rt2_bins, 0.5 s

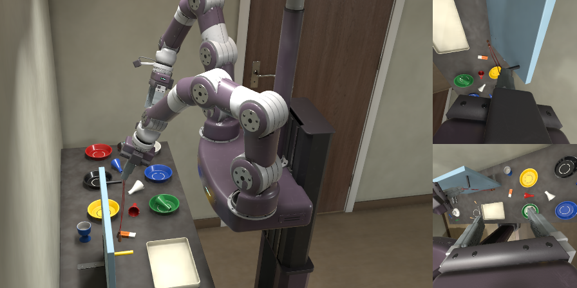R 256 -383 468, 31 31 -90, 7 -95 -30, 94. L 367 -144 360, 40 -12 -91, 89 -18 41, 0. Camera 446 1210 1281, -22 -83 -51, -97 22 6

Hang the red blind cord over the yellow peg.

0 128 128 128 128 128 128 0 111 132 136 172 122 112 255
